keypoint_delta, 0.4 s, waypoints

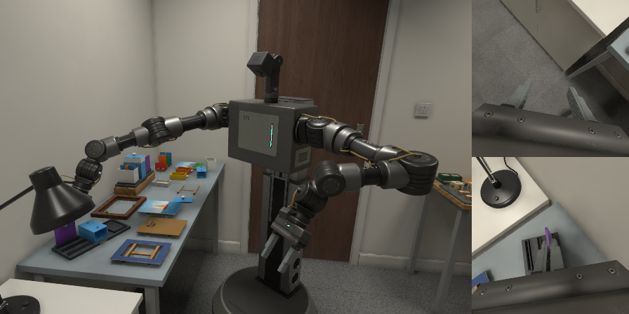R -608 547 978, -30 82 -50, -86 0 51, 3. L 122 512 732, -49 82 -29, -51 0 86, 67. Base. Camera 1397, 1 28 96, 100 -3 0

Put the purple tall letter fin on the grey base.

R499501501514500492488500507 L499500500 B500500500
